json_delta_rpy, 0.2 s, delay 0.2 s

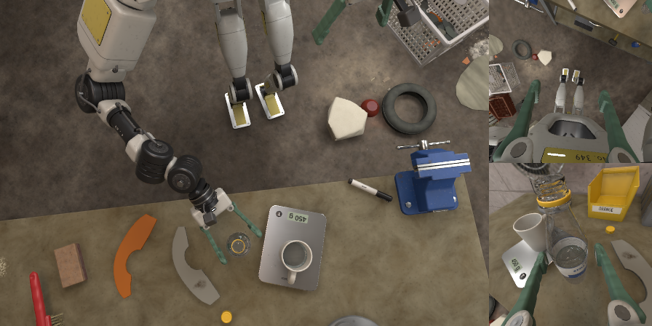R 707 -289 85, 82 29 -50, 34 -94 0, 100. L 350 61 401, 0 0 -100, 0 -100 0, 124. Camera 676 -266 1045, -18 6 -98, 30 96 0

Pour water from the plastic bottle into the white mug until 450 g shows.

{"right": {"position": {"x": -23.7, "y": -8.3, "z": 14.1}}}
